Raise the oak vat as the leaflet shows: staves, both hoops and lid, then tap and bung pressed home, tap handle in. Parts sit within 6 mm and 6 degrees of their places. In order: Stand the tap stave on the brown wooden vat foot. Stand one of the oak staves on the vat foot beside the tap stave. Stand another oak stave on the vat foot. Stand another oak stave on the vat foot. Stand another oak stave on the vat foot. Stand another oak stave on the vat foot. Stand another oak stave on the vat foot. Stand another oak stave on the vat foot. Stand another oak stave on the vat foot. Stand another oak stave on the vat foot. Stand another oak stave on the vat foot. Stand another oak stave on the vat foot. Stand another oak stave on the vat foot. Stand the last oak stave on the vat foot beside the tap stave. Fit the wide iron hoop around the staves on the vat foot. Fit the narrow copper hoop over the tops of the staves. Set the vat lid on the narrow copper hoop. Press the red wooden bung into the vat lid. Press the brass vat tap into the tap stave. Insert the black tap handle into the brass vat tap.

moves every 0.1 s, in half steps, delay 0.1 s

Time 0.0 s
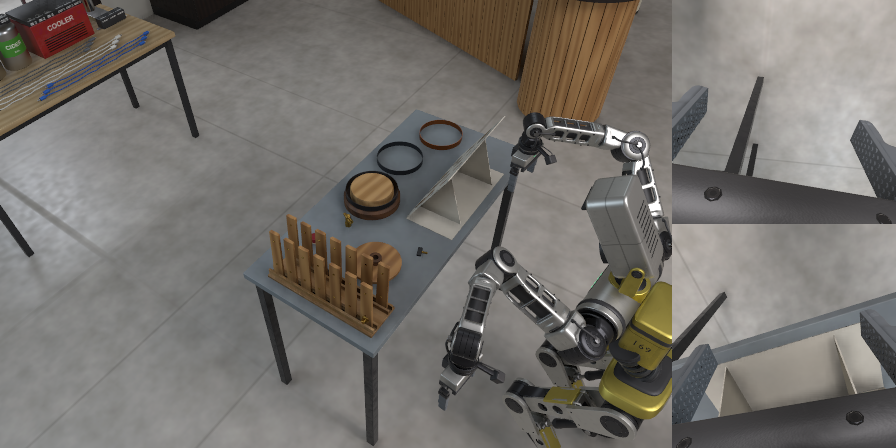C547 R628816578500600500432500426110e698775567 L554833406500600500433500426110e584790470

hold
R500498500 L500498500
R500490500e500490500 L500490500e500490500
R500478500e500478500 L500478500e500478500
R500468500e500466500 L500468500e500466500
R500460500e500460500 L500460500e500460500
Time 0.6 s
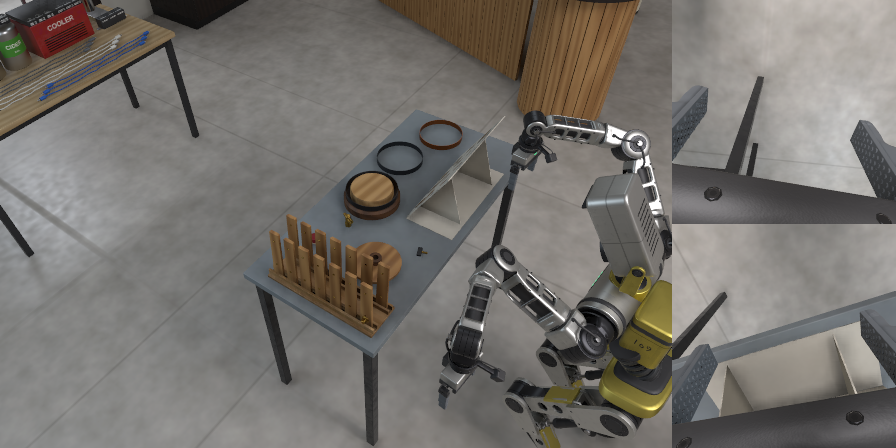C547 R628813578500600500432500426110e698773566 L554830406500600500433500426110e584788470

R500452500e500456500 L500452500e500456498
R500448500e498456498 L500448500e500454498
R500454500e498458498 L500452500e500456498
R500458500e500460500 L500458500e500458500
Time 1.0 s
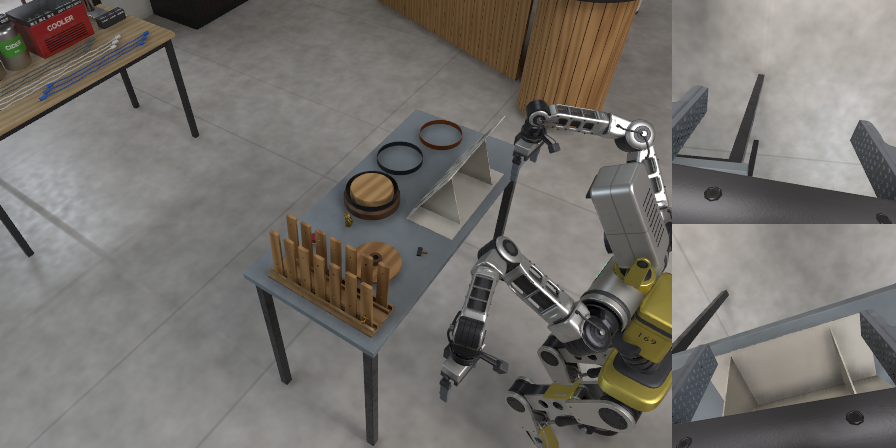C547 R628802578500600500432500426110e697762566 L554819406500600500433500426110e584777470

R500460500e500458500 L500460500e500458500
R500458500e500458500 L500458500e500458500
R500460500e500460500 L500460500e500460500
R500460500e500460500 L500460500e500460500
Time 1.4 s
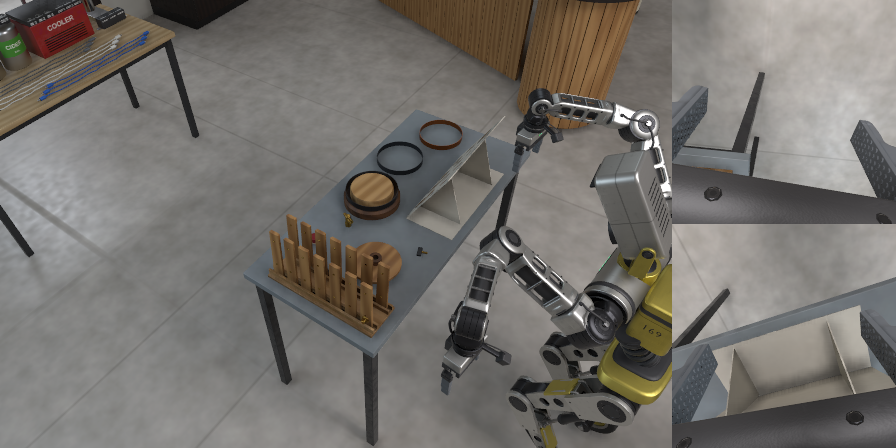C547 R628794578500600500432500426110e697755566 L554811406500600500433500426110e584770470

R500460500e500460500 L500462500e500460500
R500458500e500460500 L500458500e500460500
R500460500e500460500 L500460500e500460500
R500464500e500460500 L500462500e500460500
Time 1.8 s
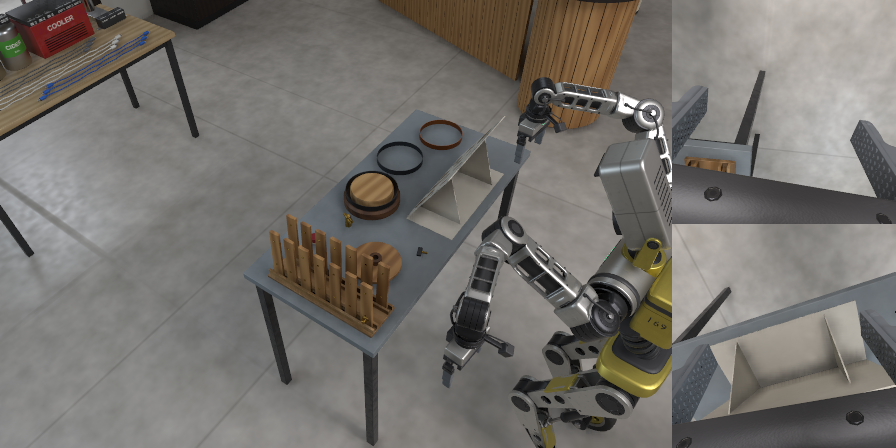C547 R628784578500600500432500426110e697744566 L554801406500600500433500426110e584759470

R500462500e500460500 L500462500e500460500
R500460500e500460500 L500460500e500460500
R500460500e500460500 L500460500e500460500
R500462500e500460500 L500462500e500462500
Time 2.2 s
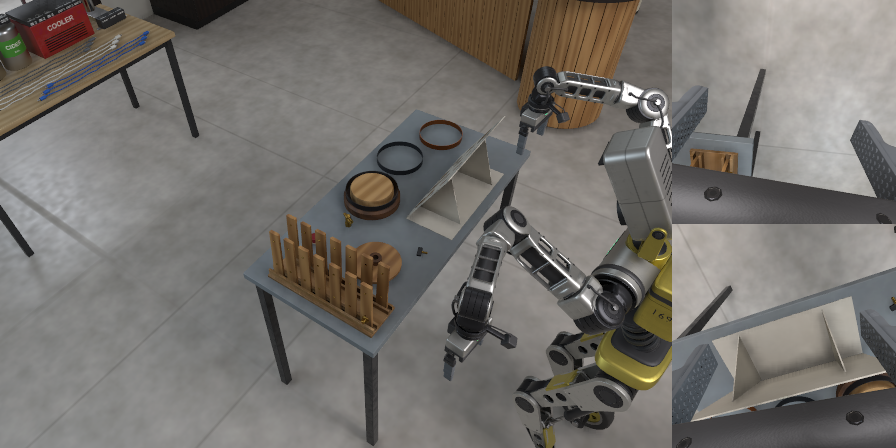C547 R628777578500600500432500426110e697738566 L554794406500600500433500426110e584752470

R500462500e500460500 L500462500e500462500
R500460500e500460500 L500460500e500460500
R500458500e500460500 L500460500e500460500
R500460500e500460502 L500462500e500460500
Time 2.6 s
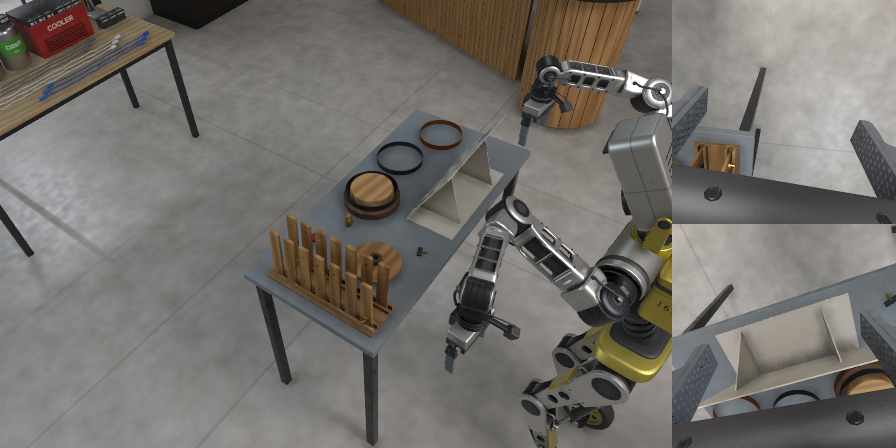C547 R628767578500600500432500426110e697727566 L554784406500600500433500426110e584742470

R500468500e502462502 L500468500e498462502
R500480500e503468505 L500478500e497470504
R500490500e502482502 L500488500
L500496500
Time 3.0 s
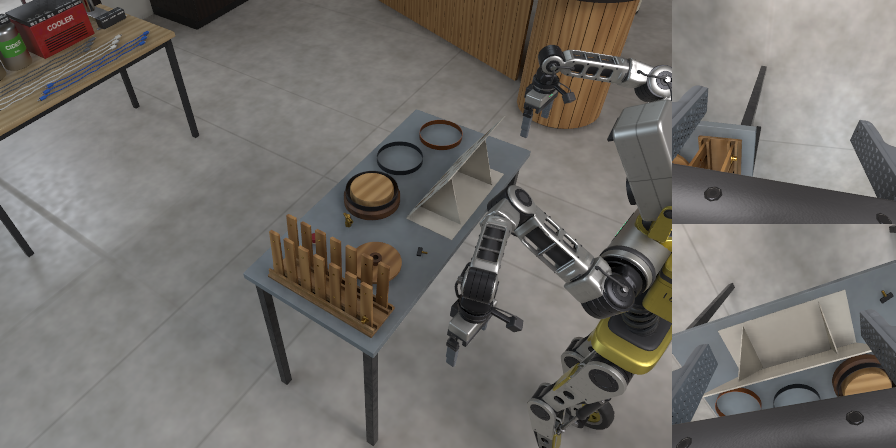C547 R628761578500600500432500426110e698720567 L554778406500600500433500426110e584735470

hold
hold
R500498500
hold
L507500497
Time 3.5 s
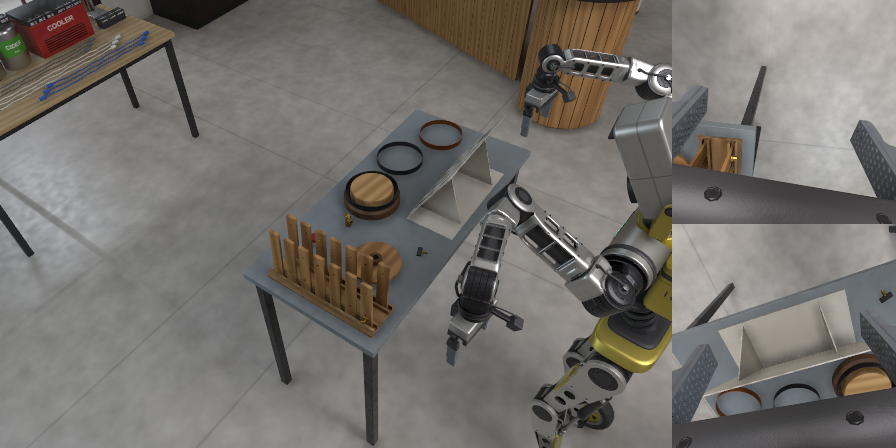C547 R628761578500600500432500426110e698720567 L554778406500600500433500426110e584735470

L518502493
L537494479
L559482461500498498500
L571470449493476484500
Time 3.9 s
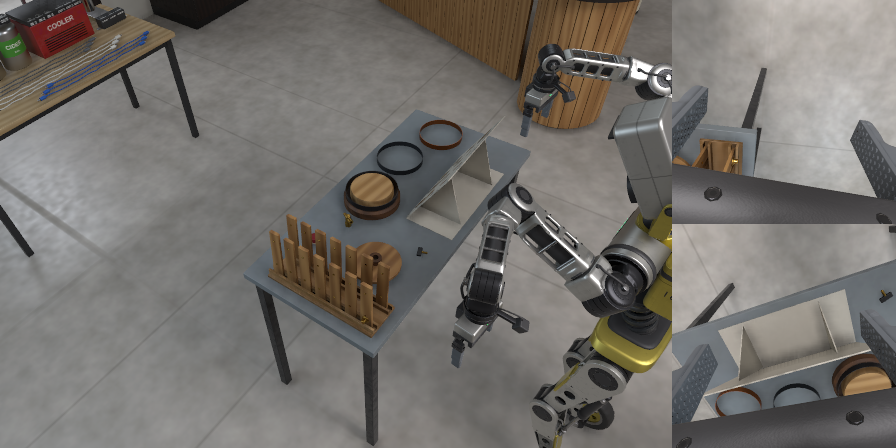C547 R628761578500600500432500426110e698720567 L558778404500600500433500426110e584734470

L576462446484448466500
L577456450475428454500
L577452454467422452500e464534468
L578448459460422453500e471526470
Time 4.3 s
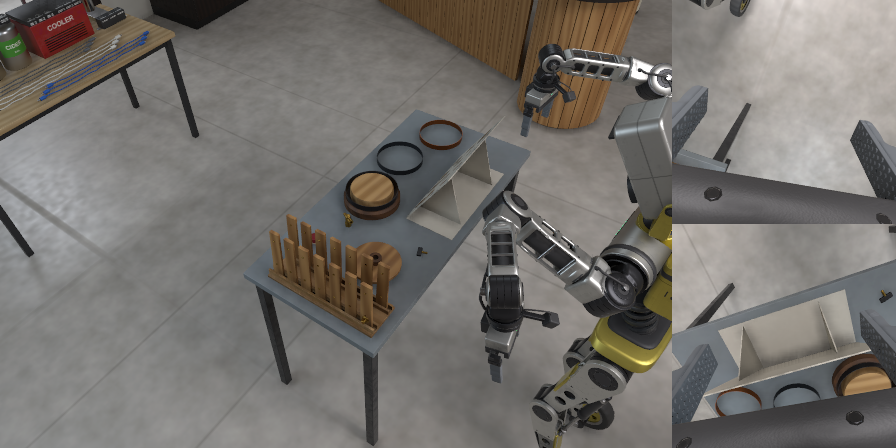C547 R628761578500600500432500426110e698720567 L574770393521597493460502408110e579737463

L581442463454424456500e466536465
L581440472449428459500
L581440482447430461500
L582438496442434464500
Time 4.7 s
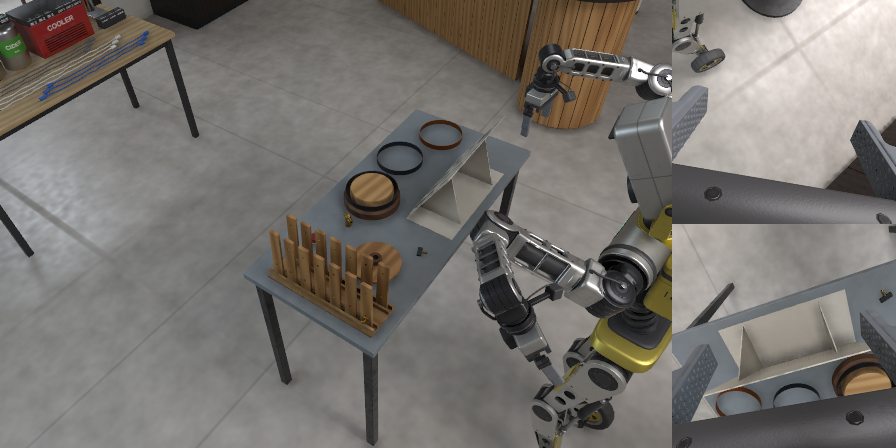C547 R628761578500600500432500426110e698720567 L591758385557581486513474404110e572745456

L584436511438438465500e472568466
L580438528433442468500e478572475
L576444548430446472500e483576474
L571452563428450473500e488580479
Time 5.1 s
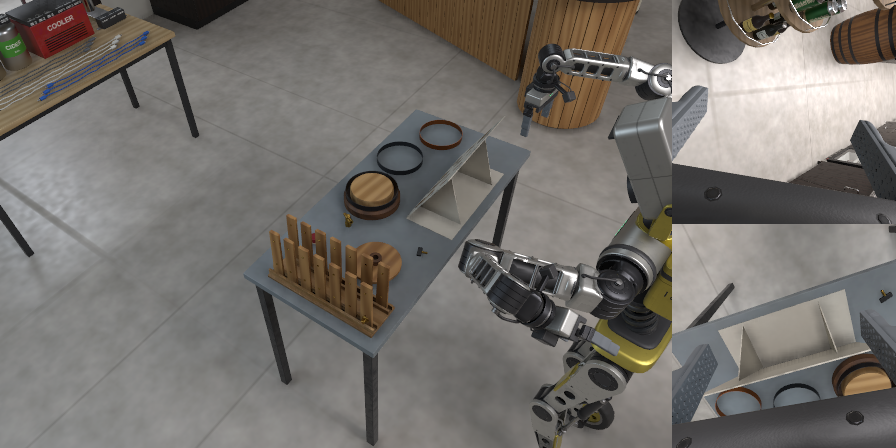C547 R628761578500600500432500426110e698721567 L611743388583554487541425448110e565764448

L564458576427454477500
L558466587426458483500
L550472594425460487500
L543478600424464491500
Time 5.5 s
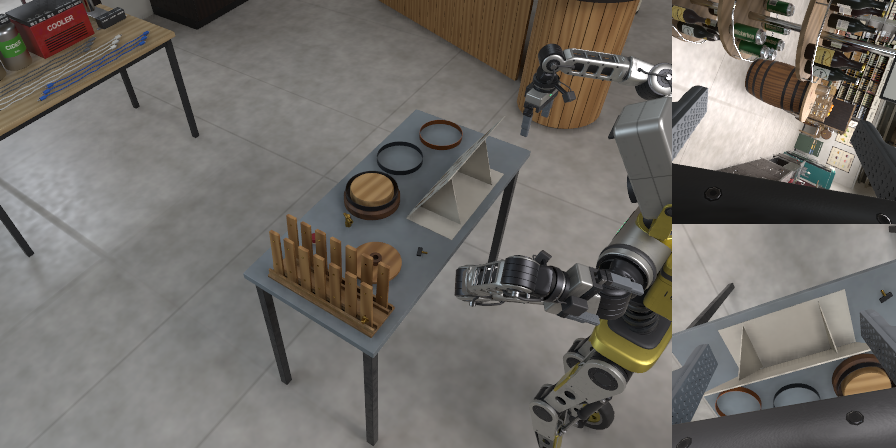C547 R628761578500600500432500426110e698720567 L623735402592537492537407502110e564776444

L538486606425468497500
L531494610428470504500
L522502613431470509500
L510512614434470515500
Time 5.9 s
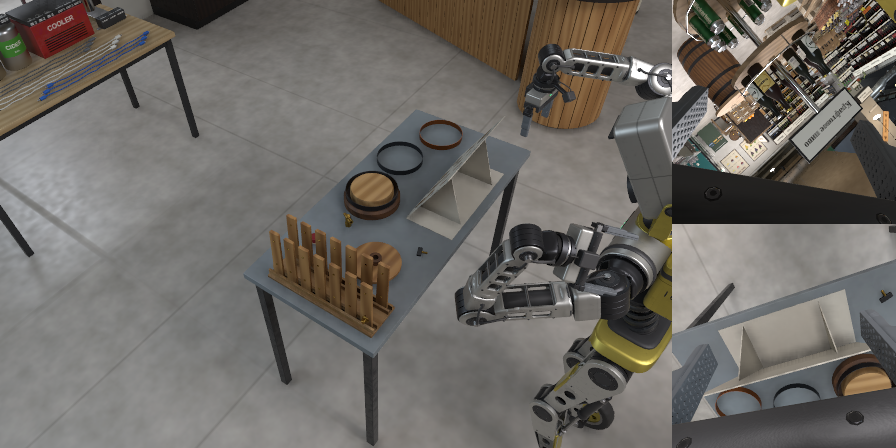C547 R628761578500600500432500426110e698720567 L632732428594533497527429565110e563784433

L499522616436470522500e496466491
L483532613441468529500e495462505
L465544605446466534500e496462507
L447556591451462539500e498456481
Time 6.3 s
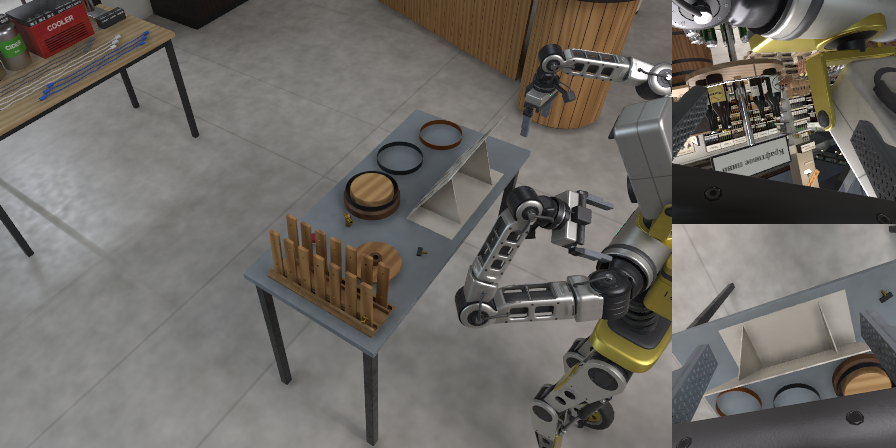C547 R628761578500600500432500426110e698720567 L631738453587549499517471594110e563776433

Re502502500 L430566576456460544500e502444451
L415572558464456548500e508438430
L405576546471454551500e513442427
L399580535481450553500e519450426
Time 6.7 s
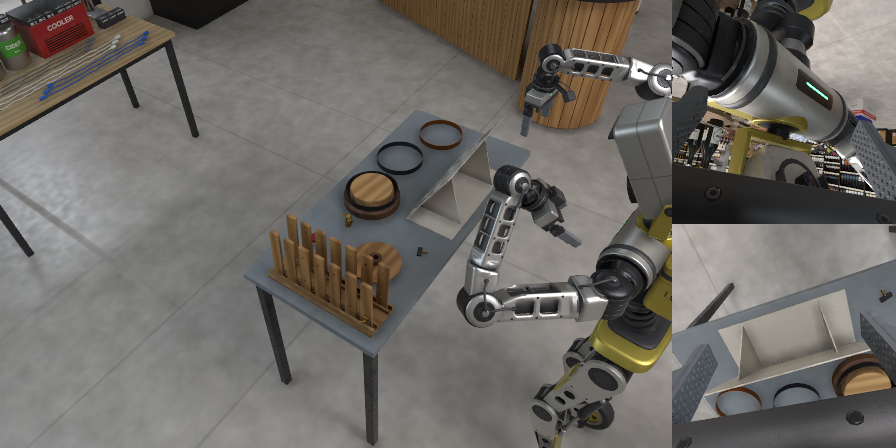C547 R628761578500600500432500426110e698721567 L618750467570571503495501600110e563768424

L397580524487448553500e521468429
L397580516495454544500e521488435
L398580510500468531500e517512444
L407578504502482519500e513526456
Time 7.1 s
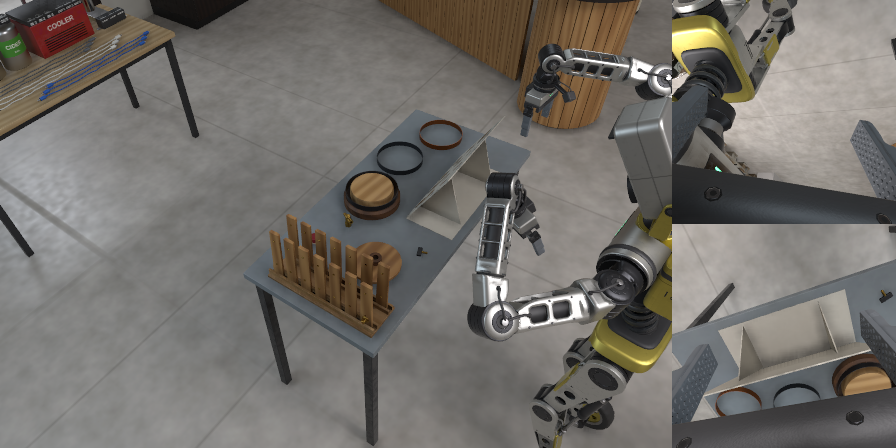C547 R628761578500600500432500426110e698721567 L596768473538591513458504591110e567762409

L424574501e511528467
L449558498
L472540498
L488522500
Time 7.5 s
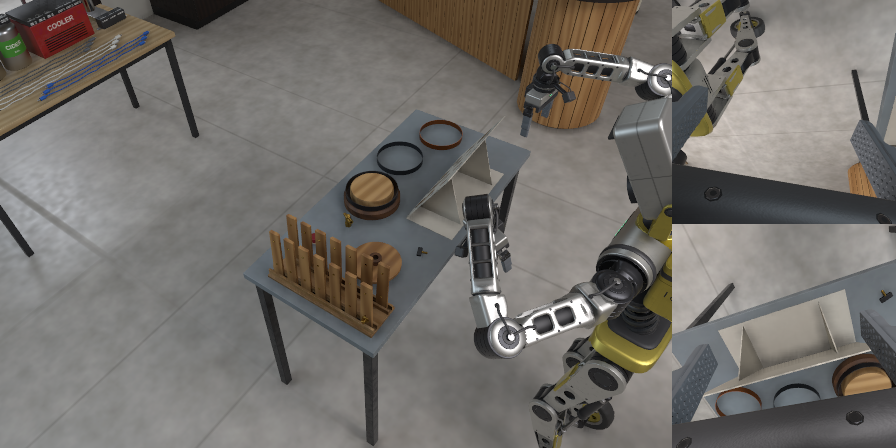C547 R628761578500600500432500426110e698721567 L580783474530594517450500587110e569767402

hold
hold
hold
hold
hold
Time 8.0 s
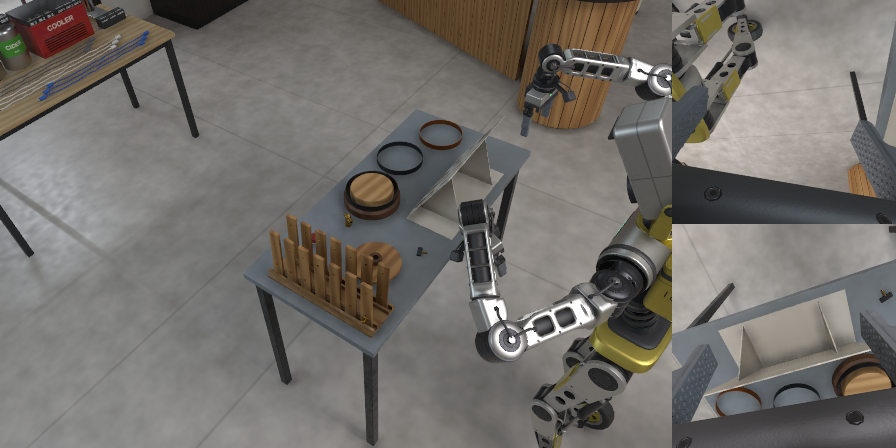C547 R628761578500600500432500426110e698721567 L578786474530594517450500587110e570768401

B501500503
B502500509
B504500516
B505500522
R498500500 B507500528
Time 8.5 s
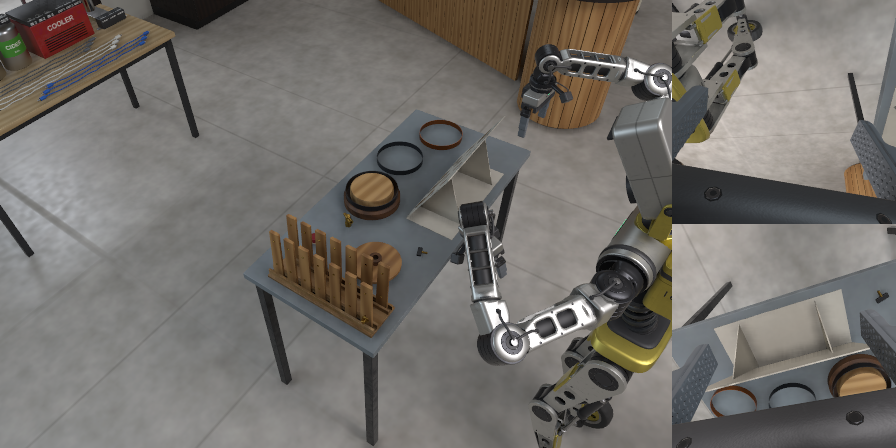C547 R623761577500600500435500424110e692721568 L577786471529594518448500585110e571768397

L500502498 B508500534
B509500539
B510501544
B512501550
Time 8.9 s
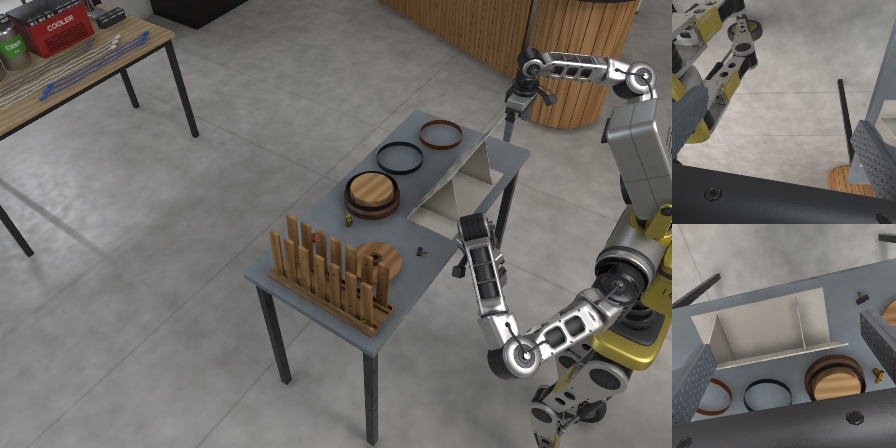C547 R609761572500600500443500418110e677721571 L575786462527594521439500579110e577768387

R498500498 B513501555
B514501560
B515501564
B516501568
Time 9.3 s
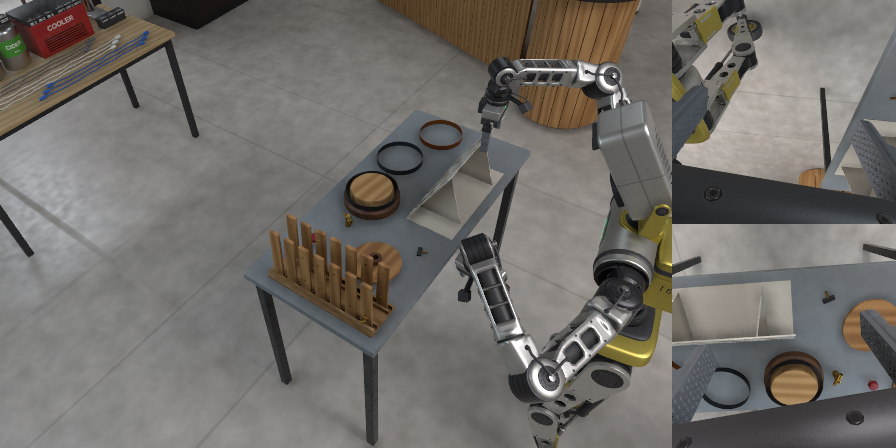C547 R587761561500600500458500409110e654721571 L572786447523594525426500568110e588768372

B517501571
R498500500 B517501575
L500500498 B518501578
B519501580
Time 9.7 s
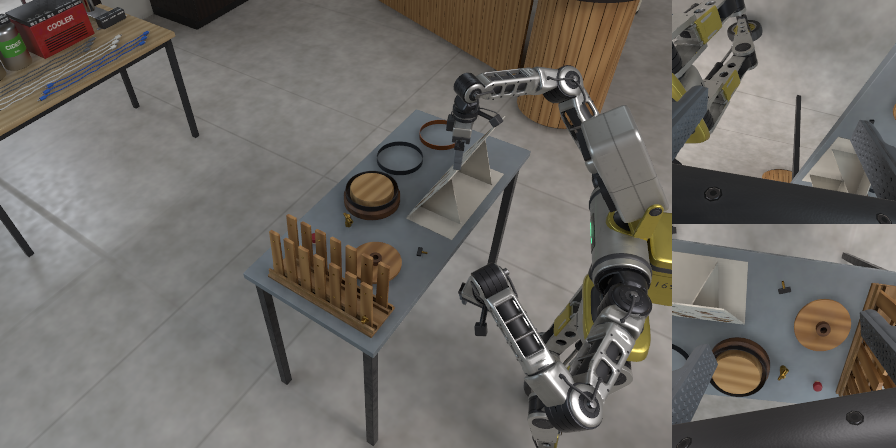C547 R562761542500600500479500402110e625721566 L573786427517594530413500550110e605768358

B520501582
B520502584
B520502585
B520502586
